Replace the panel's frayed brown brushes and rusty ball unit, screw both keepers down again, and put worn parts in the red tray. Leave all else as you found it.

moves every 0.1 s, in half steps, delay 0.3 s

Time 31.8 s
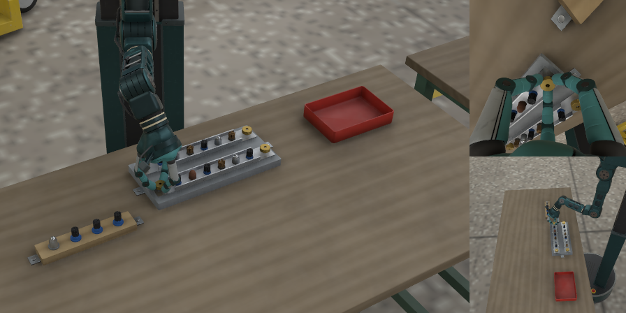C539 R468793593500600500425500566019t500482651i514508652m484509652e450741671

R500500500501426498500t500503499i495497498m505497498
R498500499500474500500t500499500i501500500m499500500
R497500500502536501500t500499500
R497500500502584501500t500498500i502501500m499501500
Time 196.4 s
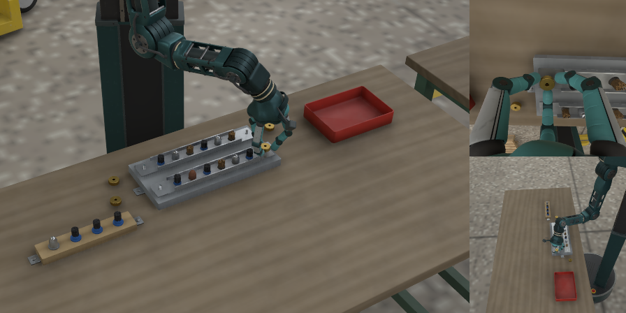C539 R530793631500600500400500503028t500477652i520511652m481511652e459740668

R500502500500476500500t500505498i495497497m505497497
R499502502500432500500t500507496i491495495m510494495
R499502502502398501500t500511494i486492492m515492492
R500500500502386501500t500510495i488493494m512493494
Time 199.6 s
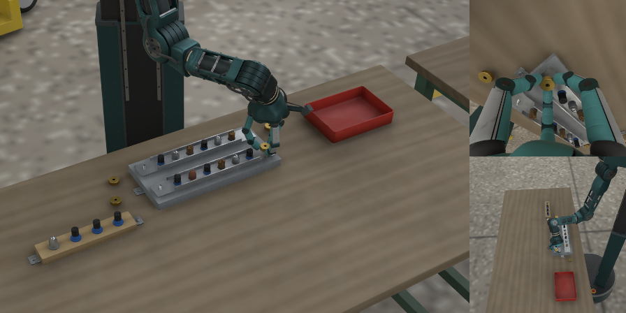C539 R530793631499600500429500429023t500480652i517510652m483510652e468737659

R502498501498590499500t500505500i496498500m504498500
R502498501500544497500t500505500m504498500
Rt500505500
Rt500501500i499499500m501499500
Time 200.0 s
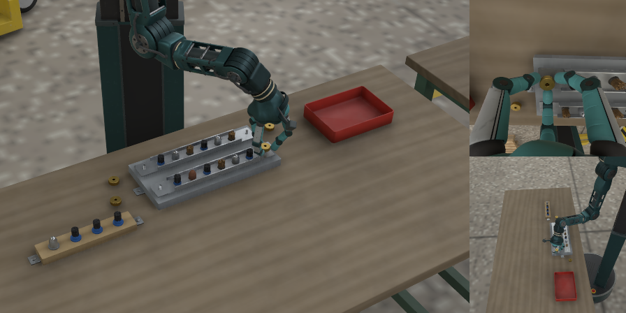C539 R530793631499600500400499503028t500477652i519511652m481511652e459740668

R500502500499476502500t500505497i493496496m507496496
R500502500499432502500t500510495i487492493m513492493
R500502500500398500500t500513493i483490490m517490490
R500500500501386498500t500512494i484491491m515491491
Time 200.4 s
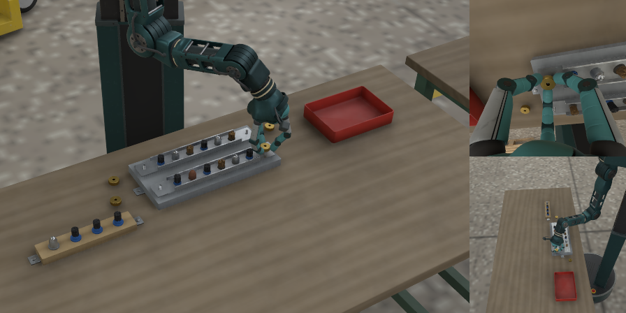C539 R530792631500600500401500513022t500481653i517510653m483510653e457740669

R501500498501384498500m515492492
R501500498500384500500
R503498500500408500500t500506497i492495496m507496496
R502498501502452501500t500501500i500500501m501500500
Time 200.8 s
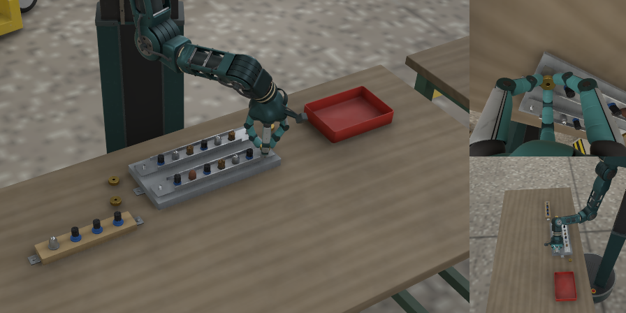C539 R530793631500600500417500445019t500482651i516509652m485509651e463739664

R502500501502512501500t500499500i501501500m499500500
R500500500500568500500t500498500i501501500m499500500
R500500500499604502500t500498499i502501499m499500499
R500500500499616502500t500497500i502501500m499501500
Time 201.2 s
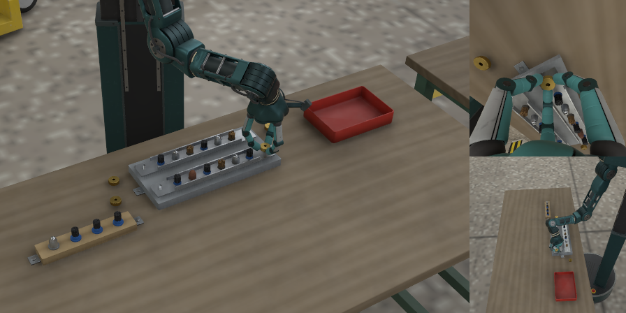C539 R530792631500600501455500411021t500482652i517510653m484509652e471736657

R500500500498616499500i502501500m498501500
R500500500498614499500t500499500
R500498500498590499500t500503501i496498500m503498501
R502498501498548499500
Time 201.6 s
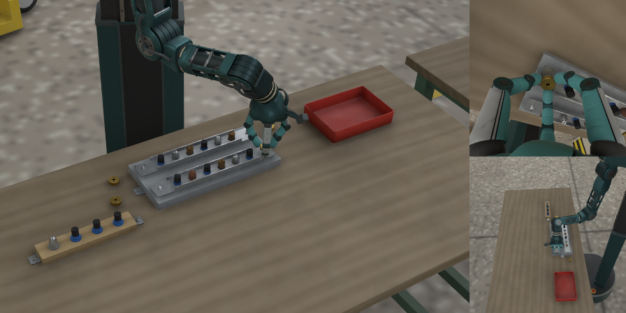C539 R530793631499600501407499464025t500479652i519511652m482510652e463739663

Rt500503501
R500502500t500501499i499499499m501499499
Rt500505497i492496496m507496496
Rt500509495i488493493m512493493
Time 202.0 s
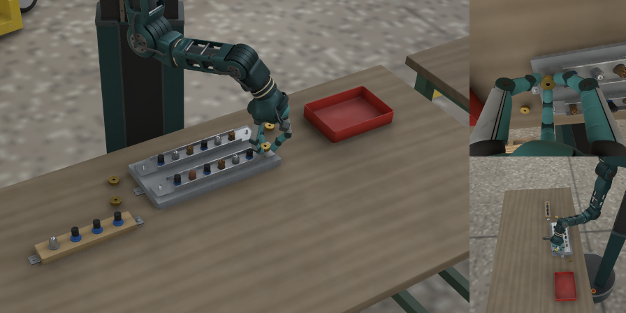C539 R530792631500600500401500515022t500480653i517510653m484509653e458740669

Rt500509496i488493494
R499500502500476500500t500508497
R499500502500432500500
R500500500500398500500
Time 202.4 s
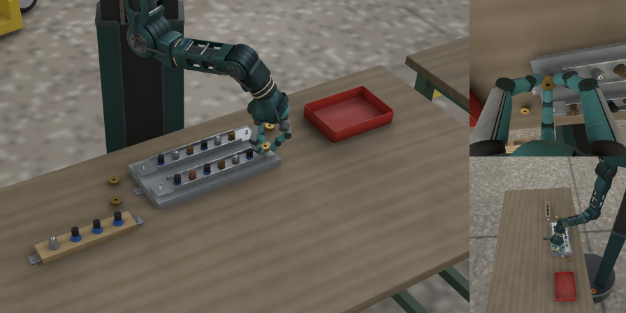C539 R530793631500600500401500515019t500482651i516509652m485509652e457740669

R500500500500384500500m511494494
R500500500500384500500t500510496i487492493m513493493
R500500500501384498500t500511495i485491492m515492492
R500500500503408500500t500505498i492496497m508496497
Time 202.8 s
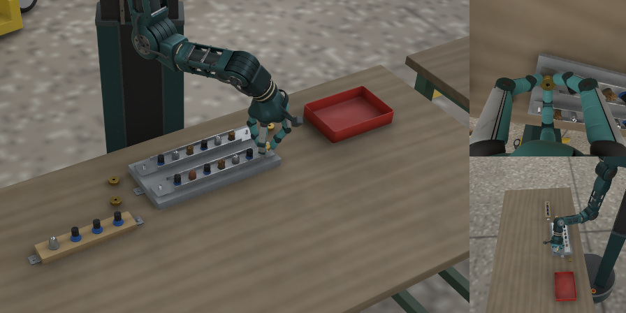C539 R530793631500600500407500463019t500482652i516509652m485509652e461740666

R500498500502452501500t500499500i500500501m501500500
R500500500499512502500i501501500m499500500
R500500500499568502500t500498500i501501500m499501500
R499500502500602500500t500498500i502501499m499501499
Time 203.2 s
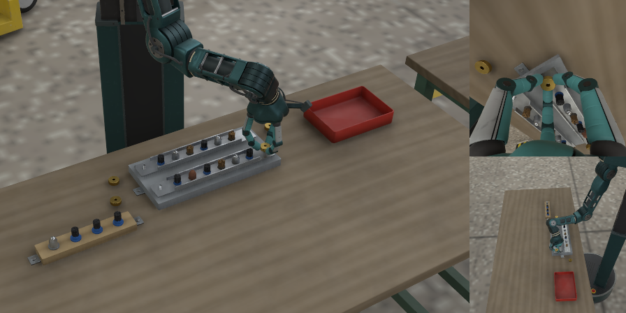C539 R530792631500600500454501411020t500482652i516509652m485509652e470737658

R499500502500614500500t500497500i502501499m499501499
R500500500500616500500t500498500m499501499
R500500500498616499500i501501500m498501500
R502498501500590497500t500504501i498499501m503499501
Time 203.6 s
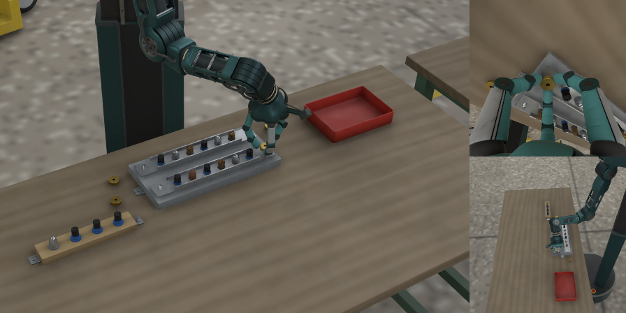C539 R530793631499600500417500444024t500479652i518510652m483510652e466738661

R502498501500544497500t500504501m503499501
Rt500504501i497498501
R500502500499502502500t500504500i496498500
R500502500499476502500t500501500i498499500m500500499
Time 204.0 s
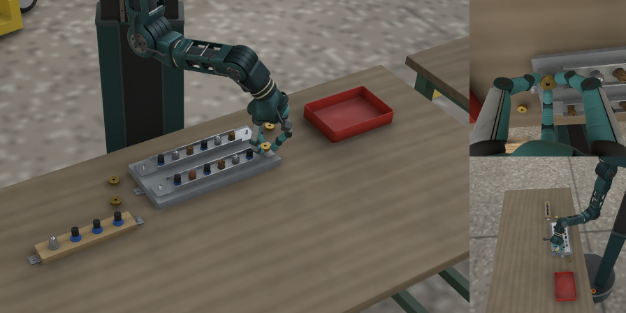C539 R530792631500600501401500512025t500480652i519511652m482510652e458740669

R497502500500432500500t500506497i494497497m507496497
R498502499500398500500t500510495i489493494m513493494
R500500500500386500500t500512494i487493493m514492493
R501500498500384500500t500513494i486492493m514492493
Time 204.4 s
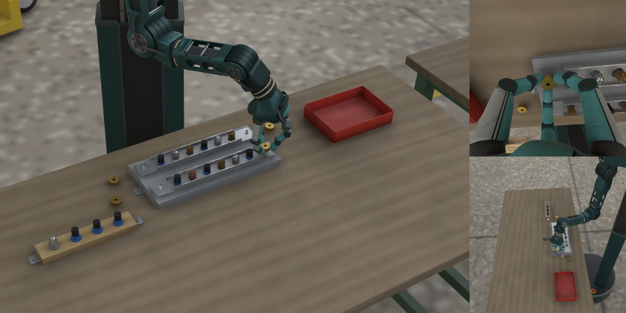C539 R530792631500600500400500501022t500482653i517510653m483510653e458740669

R501500498503384500500t500514493i484491491m515491492
R503498500503410500500t500507497i492495496m508495496
R503498500500454500500t500499500i501500500m501500500
R502500501500512500500m499500500
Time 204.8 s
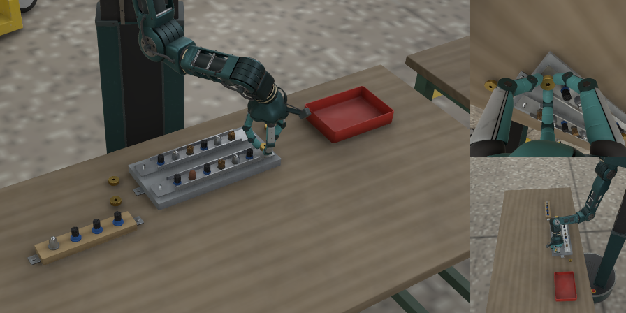C539 R530793631500600499423500436019t500482653i516509652m485509652e465738662

R502500501499570502500t500498500i502501500m499501500
R500500500499604502500t500498500i502501500m499501500
R500500500500616500500t500497500i503502500m498501499
R500500500498616499500t500496500i503502500m497501500
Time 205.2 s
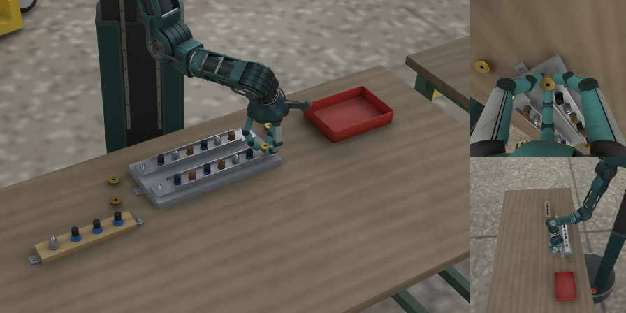C539 R530792631500600501451501413022t500481653i517510652m483510653e470737657

R500500500498616499500i502501500
R500498500498590499500t500506499i496498500m503498500
R502498501498546499500t500506499i496498500m504498500
Rt500506500i496498500
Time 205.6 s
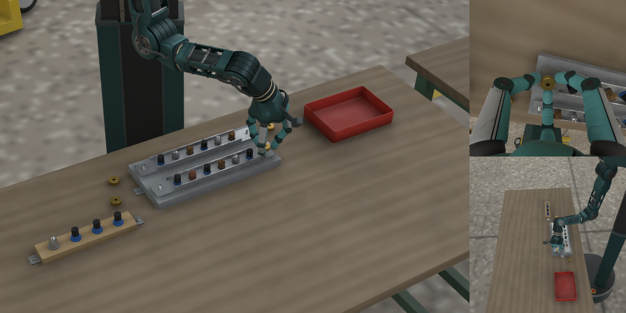C539 R530792631499600500401499484029t500477653i520512652m481511652e461740666

Rt500499500i496498500m504498500
R497502500500474500500t500503499i495497498m504498498
R497502500500430500500t500508496i490494495m510495495
R500502500500398500500t500513494i486492492m513492492
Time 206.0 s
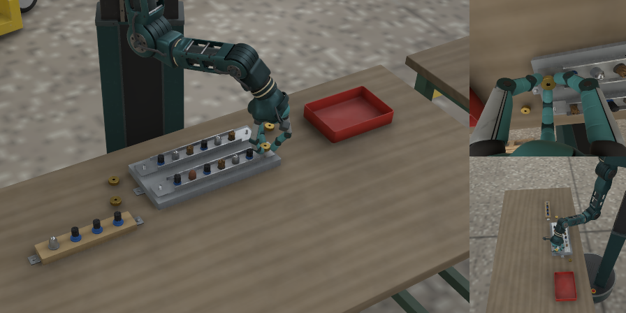C539 R530792631500600500401500515022t500481653i518510653m484510653e457740669

R500502500502386501500t500511495i489493494m510494494
R500500500502384501500t500511495i487492493m512493493
R500500500501384498500t500512495i486491492m513492493
R500500500501408498500t500506498i493496497m507496497
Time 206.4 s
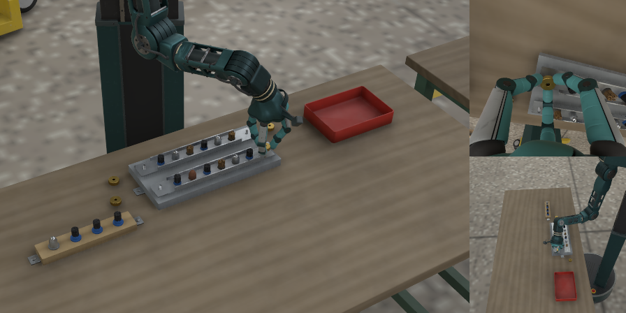C539 R530792631500600500407500463019t500482652i516509652m485508652e460740666

R500498500502452501500t500499500i500500501m501500500
R500500500502512501500t500499500i501501500m499500500
R500500500500568500500t500498500i501501500m499501500
R500500500499604502500t500498499i502501499m499501499
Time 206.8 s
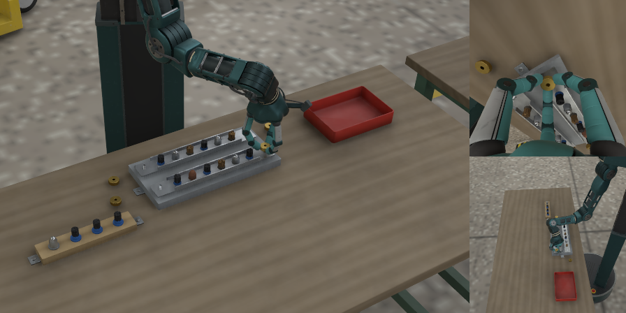C539 R530792631501600500454500411020t500482652i516509652m485509652e470737658

R500500500499614502500t500497500i502501500m498501500
R500500500498616499500t500498500i502501500m498501500
R500500500498616499500i502501500m498501500
R502498501500590497500t500504500i496498500m503498500
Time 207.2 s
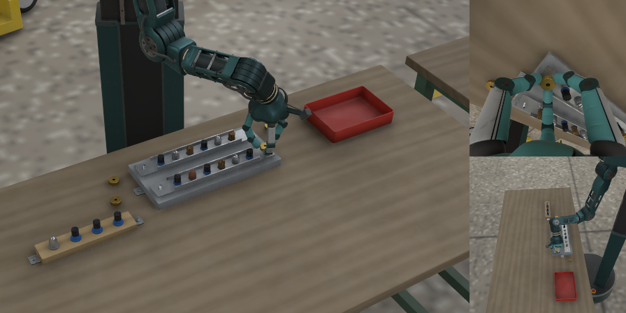C539 R530792631499600500423500436024t500480652i518510652m483510652e466738661

R502498501500544497500
Rt500504500
Rt500499500i499500500m499500500
R499502502499476502500t500504498i494496497m506497497
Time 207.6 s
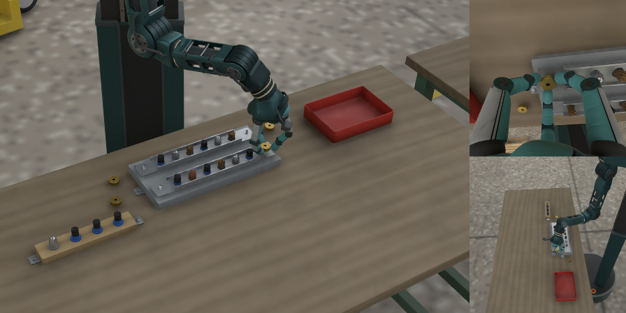C539 R530792631500600501401500512024t500480652i518510652m483510652e458740669

R499502502499432502500t500509496i488493494m512493494
R500502500500398500500t500511495i486492492m513492493
R501500498501386498500t500508497i489493494m509495496
R503500497501384498500t500509496i487493493m510494495
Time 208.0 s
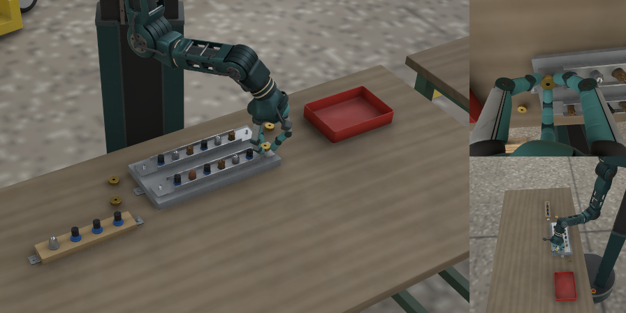C539 R530792631500600500400500502021t500481652i516509652m485509651e458740669

R503500500502382501500t500511495i486492493m511493494
R500498500502406501500t500512494i486491492m514492492
R503496500502450501500t500511495i485491492
R502494501
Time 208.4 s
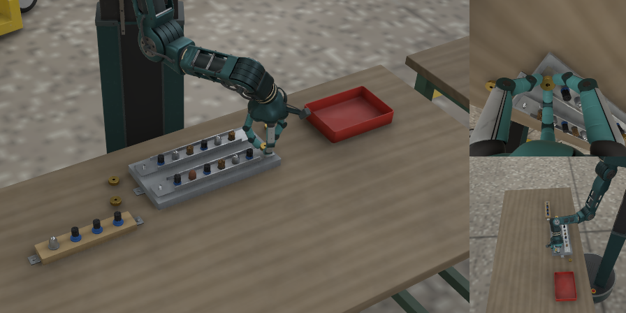C539 R530793631500600500430500429019t500482652i515509652m485509652e465738662

R502492501500498500500
hold
hold
R500494503500502500500
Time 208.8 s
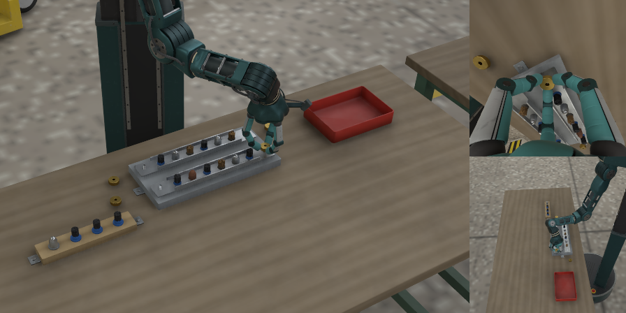C539 R530792631500600500456500410019t500482652i515509652m485509651e471736657

R500500503
R502504501
R502506501t500509496i490494495m510493495
Rt500503499i497498499m504498499
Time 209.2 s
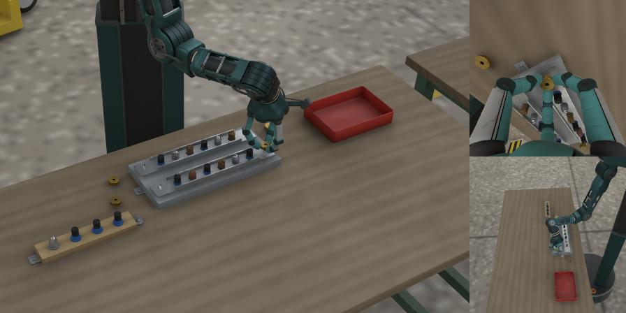C539 R530792631500600500456500410018t500482652i515508652m485509651e471736657

R500502503500510500500t500499500i501500500m499500500
R500500503500548500500t500499500i501501500
R500500503499590502500t500498500i501501500m499501500
R499500502499612502500t500497500i502501500m499501500
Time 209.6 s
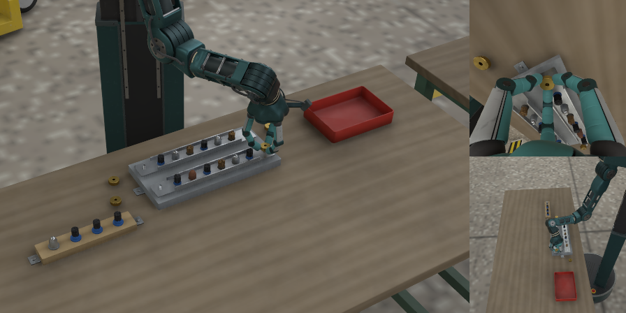C539 R530792631500600500455500411020t500481652i515509652m484509652e471736657

R499500502500618500500m498501500
R500500500498618499500
R503500500498610499500t500503500i498499500m502499500
R503498500500568497500t500505500i496498500m504498500
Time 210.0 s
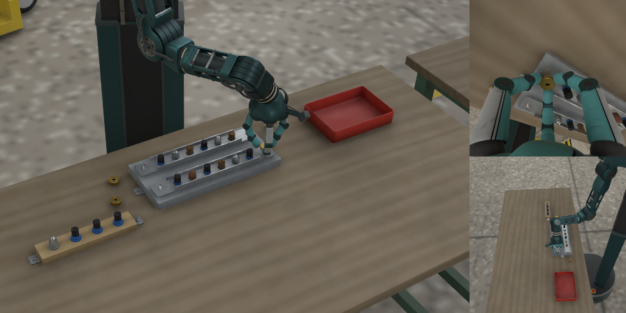C539 R530792631499600500412499453025t500478652i517510652m482510652e464739662

R502500501500526497500
R500500500t500505500i501500500m504498500
R500500500499492502500t500503499i495497498m504498498
R499502502499454502500t500507497i488493494m510494495
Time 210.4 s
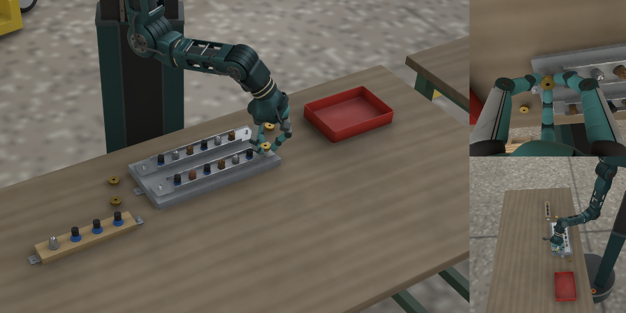C539 R530792631500600501401500514022t500481652i517510653m483510652e458740669

R500502500500412500500t500508495i486492493m511494493
R500500500501390498500m510494494
R500500500500384500500t500510495m512494494
R501500498500384500500t500510495i485491492m512493494
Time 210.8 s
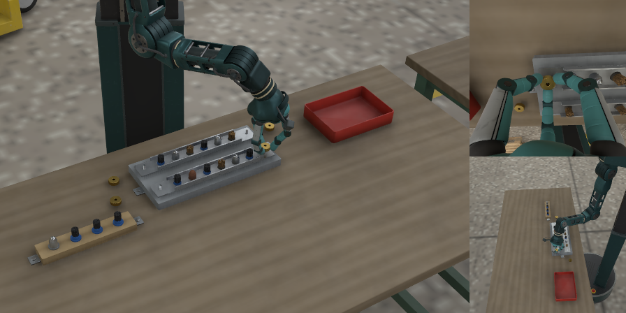C539 R530792631500600500400499493020t500482653i516509652m485509652e458740668

R503498500501390498500t500509496i488493494m510495495
R502498501503428500500t500503499i496498498m504498498
R500498500502478501500t500499500i501500500m500500499
R501500498500540500500t500498500i501501500m499500500
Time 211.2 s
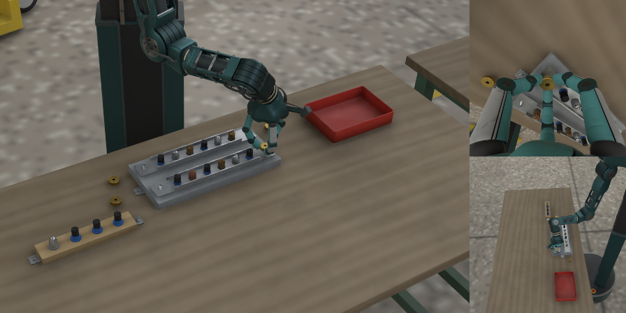C539 R530792631500600500437500422019t500482652i516509652m485509652e467738661

R501500498499588502500t500497500i501501500m499501500
R498500499499612502500t500497500i502501500m499501500
R500500500500614500500t500497500m498501499
R500500500498614499500t500499500i502501500
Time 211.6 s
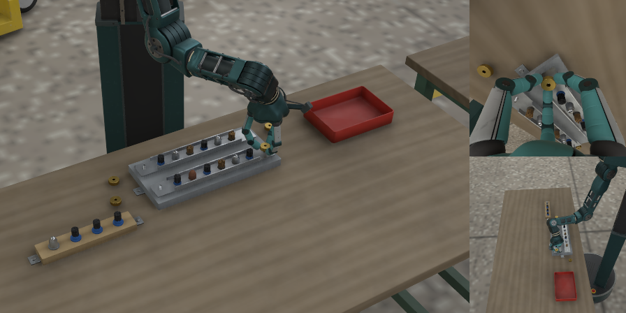C539 R530792631500600500437500422023t500481652i518510653m483510652e469737658

R500498500498608499500t500502501i497498500m501499501
R502498501498570499500t500503501i495497500
R502500501498528499500t500504500
Rt500505500i499500499m504498500
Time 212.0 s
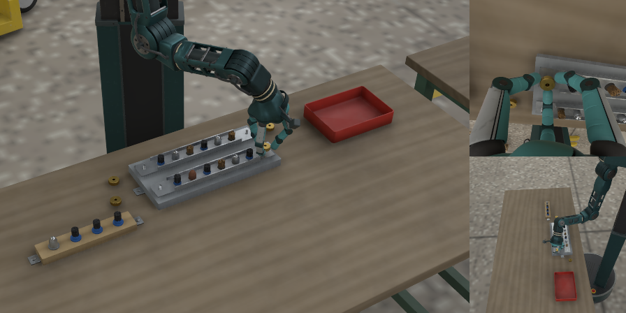C539 R530792631499600500400499493027t500478652i519511653m482510651e460740667

R499502502500490500500t500503499i495497497m504498498
R499502502502452501500t500507497i489494494m510494495
R499502502502412501500t500508495i486492493m512493493
R500500500500390500500i488493494m510494495
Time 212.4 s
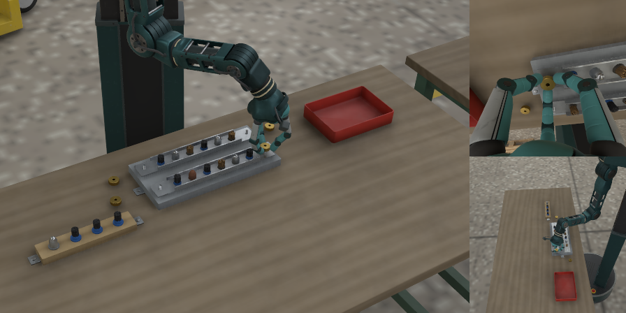C539 R530792631500600500401500514022t500482653i517510653m483510653e457740669

R499500502501384498500t500510495i487493494m512493494
R501498498501382498500t500511495i486491493m512493494
R503498500503390500500t500513494i485491492m513492493
R503498503502430501500
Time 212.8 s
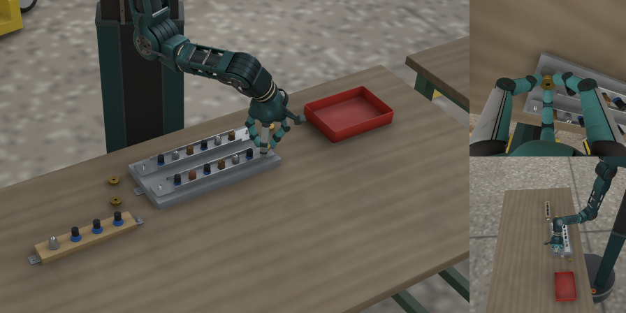C539 R530793631499600499411499454019t500482652i515509652m485509652e462739665

R499496502i485491492m515491492
R500494500500494500500i484490491
R501492498
hold
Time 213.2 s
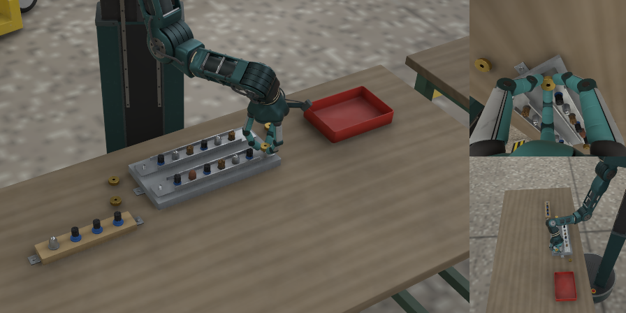C539 R530792631500600500455500411018t500483651i516509652m485509652e470736657

R501494498
Rt500509496i485491492m512493493
Rt500507497i488492494m509495495
R500498500i488492494
